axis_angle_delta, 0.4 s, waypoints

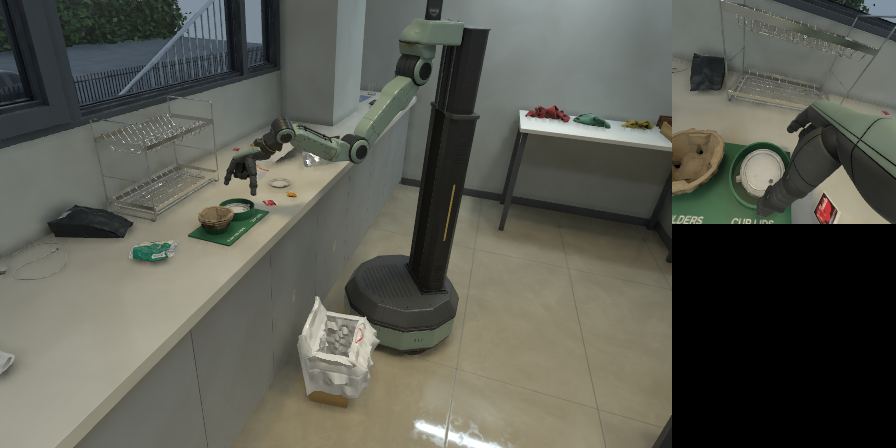R 779 273 917, 25 24 -94, 70 -72 0, 82, tips 20 -13 147, 20 125 148, 8 52 90, -14 49 79. Base. Camera 712 1739 1534, -17 -87 -47, -98 17 4

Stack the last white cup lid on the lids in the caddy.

position: -9.8 -11.9 1.4; rotation: -0.31 0.94 0.17 0.2; gripper: 8.2; thumb: 0.0 0.0 0.0; index: 0.0 0.0 0.0; middle: 0.0 0.0 0.0; ring: 0.0 0.0 -0.1
base: 0.0 0.0 0.0
